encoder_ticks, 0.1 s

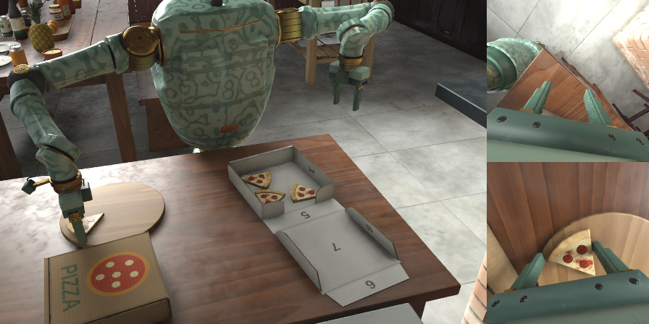R joints 59 84 -63 98 110 -89 -48, 422 -510 26, 0 1 -100, -100 4 0, 88. L joints 118 79 -102 139 131 -111 25, 349 313 154, -1 1 -100, 94 34 -1, 60. Torso joints 244. Base. Camera 1359 -466 718, -78 33 -53, 41 91 -3
2721,3006,1331,3163,3304,1033,1505,88,3388,2952,889,3629,3537,785,2335,60,244,0,0,2048

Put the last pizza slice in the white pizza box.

2721,3007,1331,3165,3305,1033,1506,74,3388,2952,889,3629,3537,785,2335,60,244,0,0,2048
